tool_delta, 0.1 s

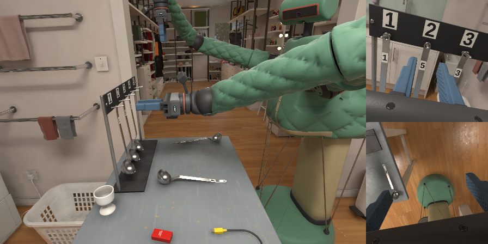R -95 -40 1061, 0 100 0, 1 0 100, 110. L -137 162 593, -100 0 -2, -2 0 100, 31. Camera 405, -1 35 94, 100 4 0

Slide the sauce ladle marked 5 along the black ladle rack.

R501501500500500500500 L499498507500500500500
